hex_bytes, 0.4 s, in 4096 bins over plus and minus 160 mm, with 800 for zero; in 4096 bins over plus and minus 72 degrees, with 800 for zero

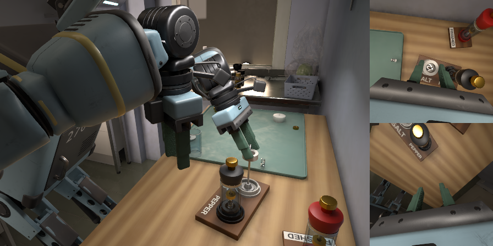R -27 232 380, 0 100 0, 48 0 -88, 39. L 144 313 523, 42 87 -27, -53 0 -85, 36. Base. Camera 1272, -2 41 91, 100 5 0

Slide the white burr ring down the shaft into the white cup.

800800800800800800A446667FCACF7FF80A810B34800800800
